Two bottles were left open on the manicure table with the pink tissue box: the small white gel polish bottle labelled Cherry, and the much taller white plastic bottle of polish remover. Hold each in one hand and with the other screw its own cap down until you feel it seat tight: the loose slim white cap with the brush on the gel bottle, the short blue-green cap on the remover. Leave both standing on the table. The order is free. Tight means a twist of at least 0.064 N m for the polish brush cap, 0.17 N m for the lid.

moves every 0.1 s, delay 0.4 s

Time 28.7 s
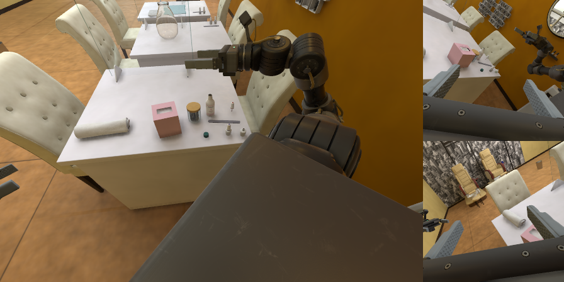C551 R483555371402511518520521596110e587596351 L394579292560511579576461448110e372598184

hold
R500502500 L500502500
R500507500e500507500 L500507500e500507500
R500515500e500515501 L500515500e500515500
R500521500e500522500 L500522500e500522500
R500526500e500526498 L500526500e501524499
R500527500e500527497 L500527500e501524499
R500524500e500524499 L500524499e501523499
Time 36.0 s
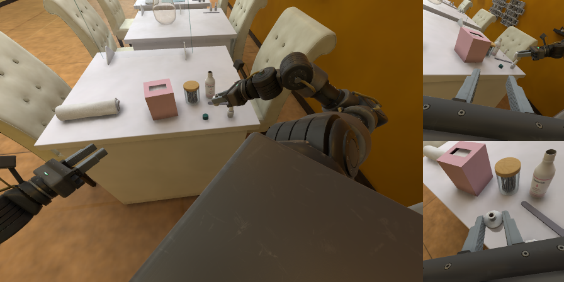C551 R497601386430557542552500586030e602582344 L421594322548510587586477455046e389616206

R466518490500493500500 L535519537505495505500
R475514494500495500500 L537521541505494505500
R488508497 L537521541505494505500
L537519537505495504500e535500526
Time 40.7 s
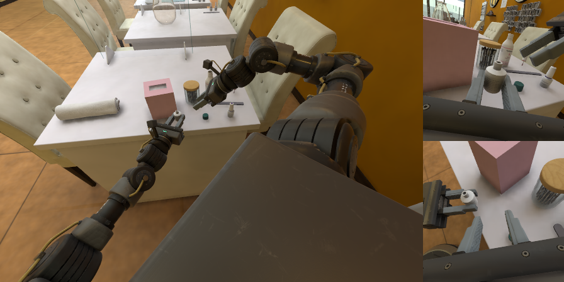C551 R484606387432573512516499599040e589561362 L464615378530500595595500470028e422607253

R543502553502487477500
R543502553504487478500
R540501551505487479500
R533500543505489482500
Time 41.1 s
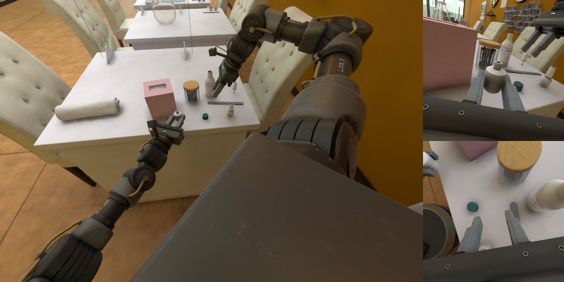C551 R502608408458591498496500600040e578541370 L465615378530500595595500470028e422607253

R524499533504492487500e454494506
R513499518503496493500
hold
R501500501
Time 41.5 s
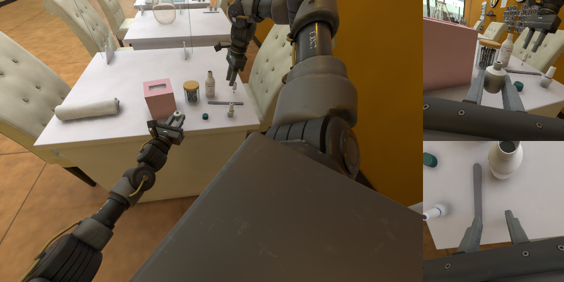C551 R520609430488599496477501597040e552525376 L465615378530500595595500470028e422607253

hold
hold
hold
hold
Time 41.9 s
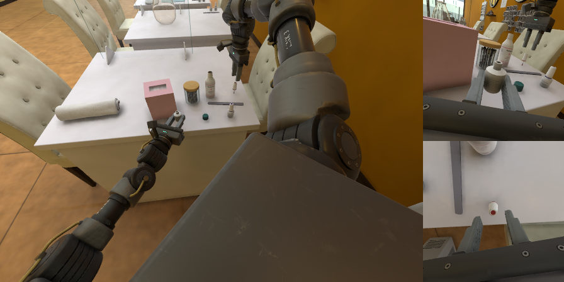C551 R526609439499600499471500596040e541524377 L465616378530500595595500470028e423607253

R500499499
R499499499
hold
hold
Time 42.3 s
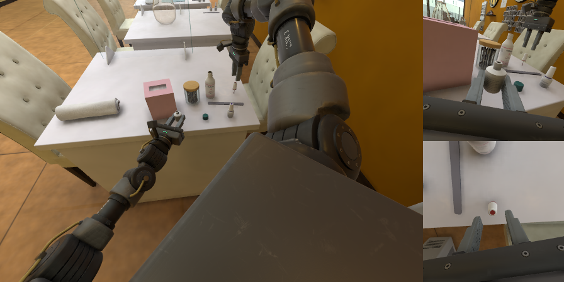C551 R526609439500600500470500596040e540524377 L465616378530500595595500470028e422607253

R500501500
R500513499
R500526499e501508502
R501529499e501511503
R500525499500500500460
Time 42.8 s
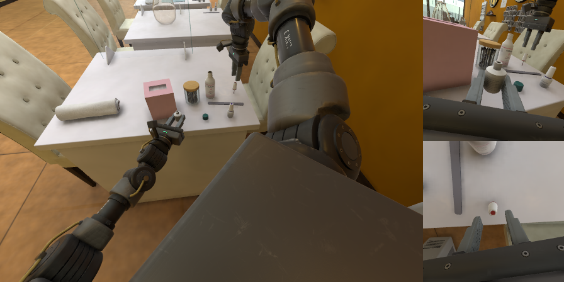C551 R526609439500600500470500596040e541524377 L465616378530500595595500470028e422607253

R500514499
hold
hold
R500499500
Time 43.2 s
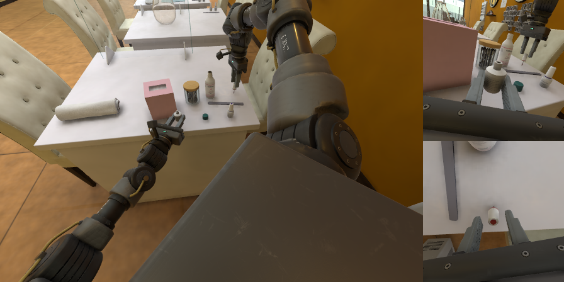C551 R526619439500600500470500596040e541527378 L465616378530500595595500470028e422607253

hold
R500498500
R500489500
R500480499
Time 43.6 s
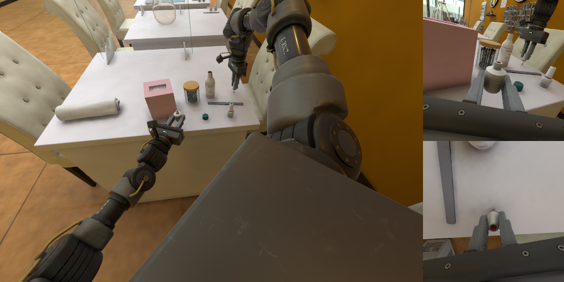C551 R526621439500600500470500596018e541529379 L465616378530500595595500470028e422607253

R500474499
R499472499
R500473500
R500477500
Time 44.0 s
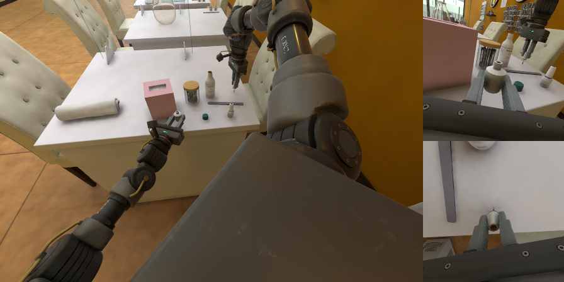C551 R526619439500600500470500596018e541528378 L465616378530500595595500470028e422607253

R500485499
hold
hold
hold
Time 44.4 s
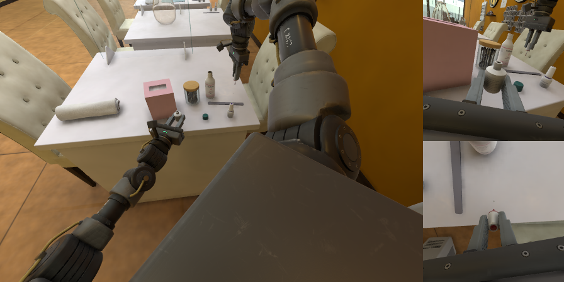C551 R526608439500600500470500596018e541522377 L465616378530500595595500470028e422607253

hold
R488497489500494500500
R476494476500487500500e509486494
R465491464500482500500e511481491
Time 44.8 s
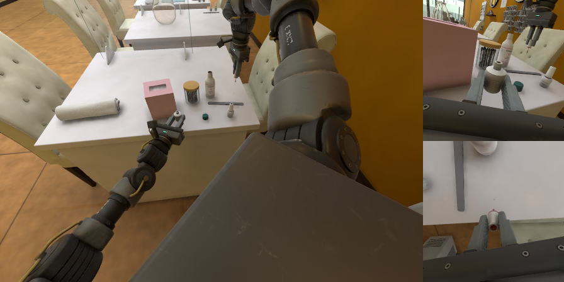C551 R526605439500600500470500596018e540520376 L465616378530500595595500470028e422607253

R458489457500479500500e507480491
R454489453500476500500
R454489453499476500500
R453489453499476500500
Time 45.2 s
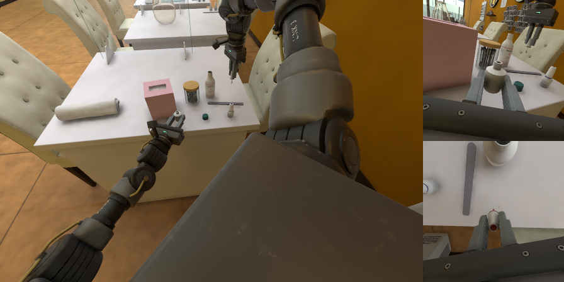C551 R520604432500600500459500591018e542517375 L465616378530500595595500470028e422607253

R453489453499476500500
R453489452499476500500e480484492
R454489452499476500500e477486492
R453490452499475500500
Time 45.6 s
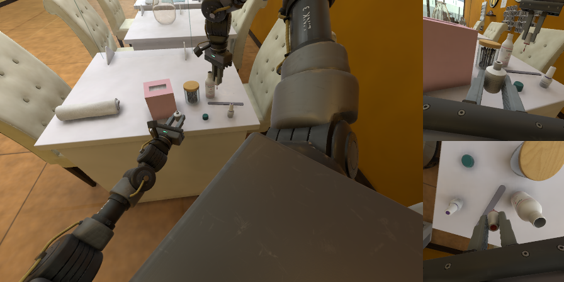C551 R501599413500600500431500572018e543508371 L465616378530500595595500470028e422607253

R454490454499476500500
R459491458499479500500e474494495
R466494465499483501500e480503501
R479504478499489501500e487511506
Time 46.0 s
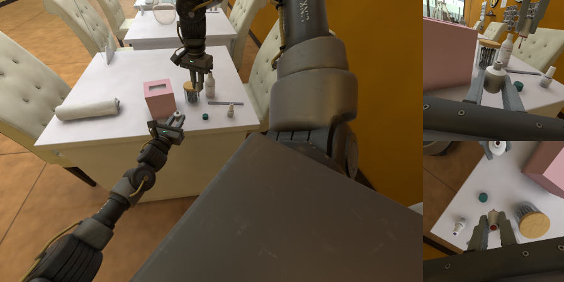C551 R481595393500600501410500543018e534500367 L465615378530500595595500470028e422607253

R489511490500494500500e491512506
R496510496e496508504
Re499502501
hold
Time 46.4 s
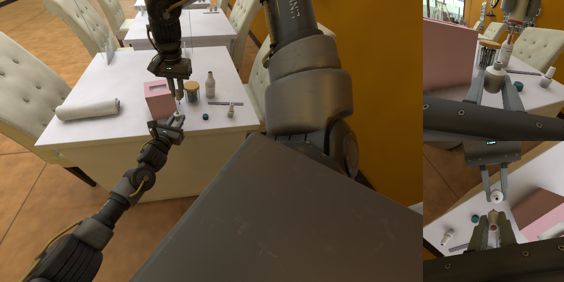C551 R465592377500600500401500516018e523497365 L465616379530500595595500470028e423607253

hold
R500502501
R499505501
R499505500501500499500
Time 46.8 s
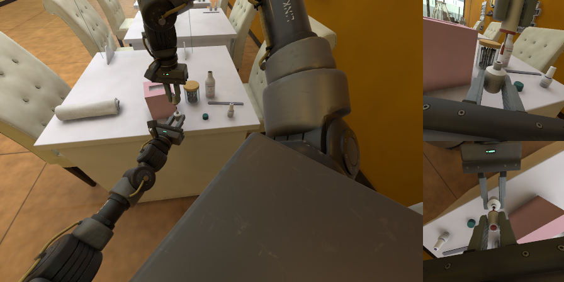C551 R463595375500600500401500513018e521500366 L465615378530500595595500470028e422607253

R500505499
R500506499
R500509500
R500511500
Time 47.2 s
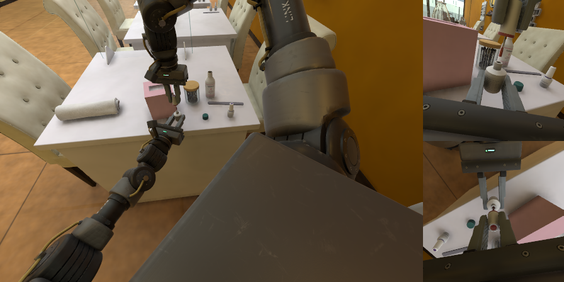C551 R463596375500600500401500513018e520501366 L465615378530500595595500470028e422607253

R500512500
R500511500
R500509500
R500507500
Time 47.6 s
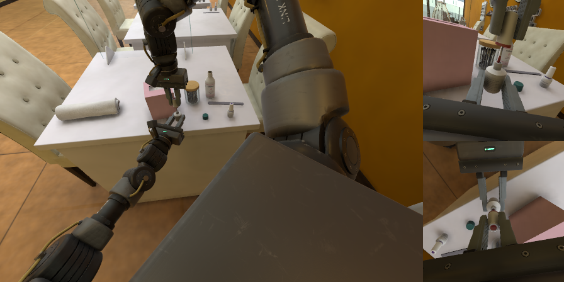C551 R463599375501600501401501513018e519502367 L465615378530500595595500470028e422607253

R500506500
hold
hold
hold
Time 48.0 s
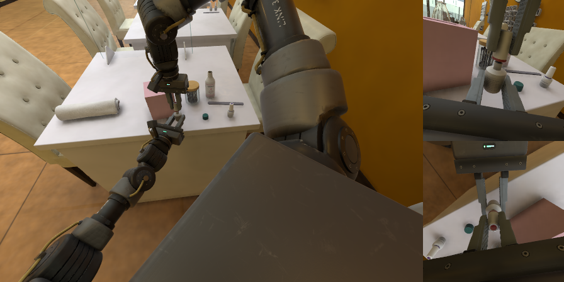C551 R463604375501600501401501513018e517504368 L465615378530500595595500470028e422607253

R500502499
R500504499500504500500
R500503500500523500500
R500501500500544500500e503508505
R500501500500555500500
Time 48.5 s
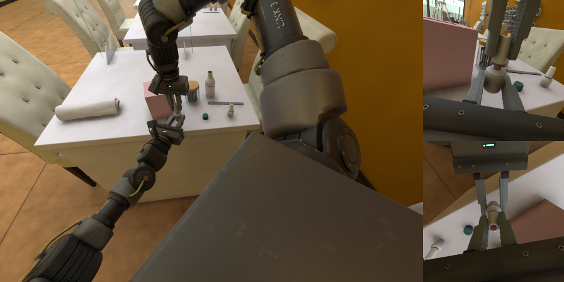C551 R463605375501600501401501513018e517505368 L465615378530500595595500470028e422607253

R501501500500558500500
R501500500500557500500
R500500500500557500500e505510506
R500501500500557500500
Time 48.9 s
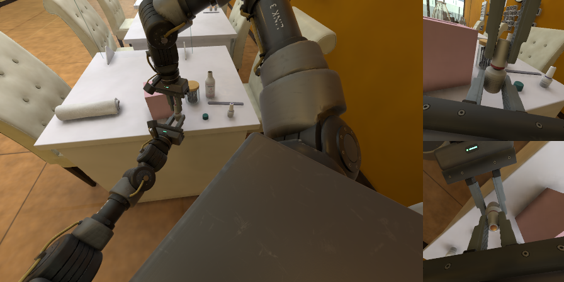C551 R463606375501600501410501544018e517507369 L465615379530500595595500470028e422607253

R501501500500557500500
R501501500500557500500
R500500500500557500500e504510505
R500500500500557500500
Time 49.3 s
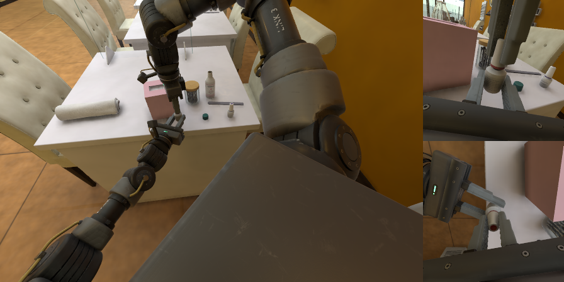C551 R463606375501600499473501596018e519510371 L465615379530500595595500470028e422607253

R501501500500557500500e503502501
R501501499500557500500
R501500499500557500500
R500500499500557500500
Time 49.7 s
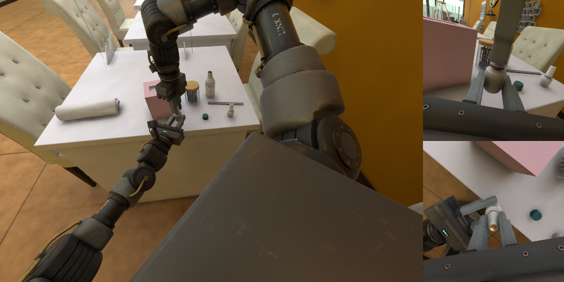C551 R463606375501600499554501584018e520514373 L465616379530500595595500470028e422607253

R500501499500558500500e500498499
R500501499500557500500
R500500499500557500500
R500500499500556500500
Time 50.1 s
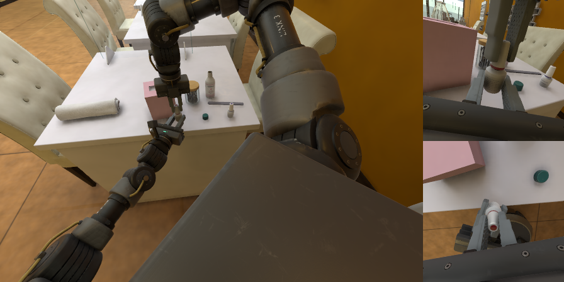C551 R464606375499600499599501517018e522515374 L465615378530500595595501470028e422607253

R500501500500557500500e500499500
R500501500500557501500
R500500499500557500500
R500501499500557500500e497499499
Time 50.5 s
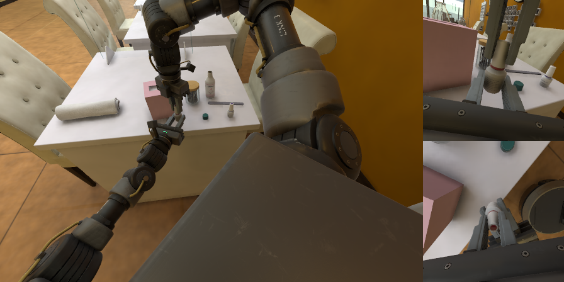C551 R464606375499600500578501437018e522515374 L465615378530500595595501470028e422607253

R500501499500557500500
R500500500500557500500
R500500500500553500500
R500501500500534500500
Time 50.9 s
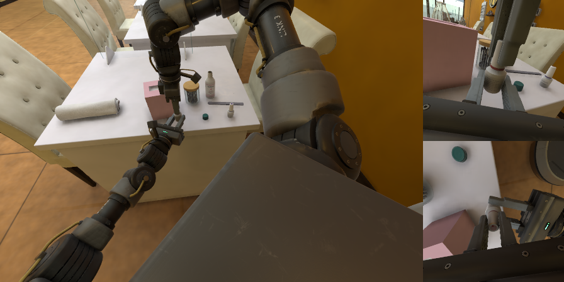C551 R463607375499600501505501400018e522515374 L465616378530500595595500470028e422607253

R500501499500513500500
hold
hold
R500500500500500500520
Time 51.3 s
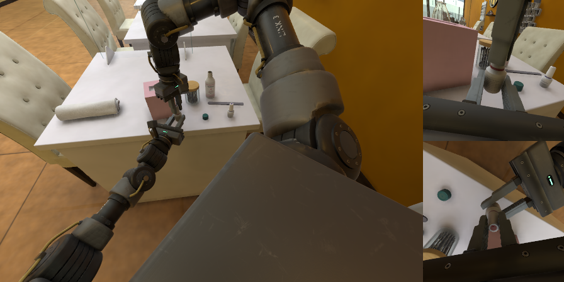C551 R463607375500600501431501428018e521515374 L465616378530500595595500470028e422607253

R500499500500496500500
R500499500500478500500
R500500499500460500500
R500500499500451500500
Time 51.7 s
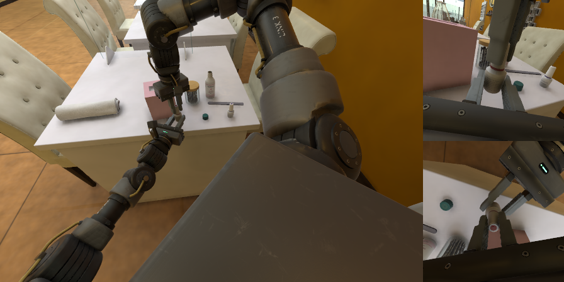C551 R463607375500600501423501437018e521515374 L465616378530500595595500470028e422607253

R500500499500449500500
R500499500500449500500
R500499500500449500500e499496498
R500499500500449500500
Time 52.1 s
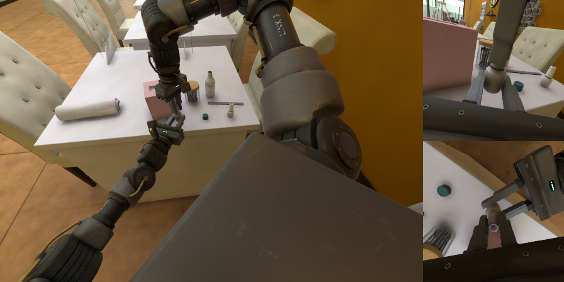C551 R463607375500600501453501412022e521514373 L465616378530500595595500470028e422607253

R500500500500449500500
R500500500500449500500
R500500500500448500500
R500499500501449500500e497495497
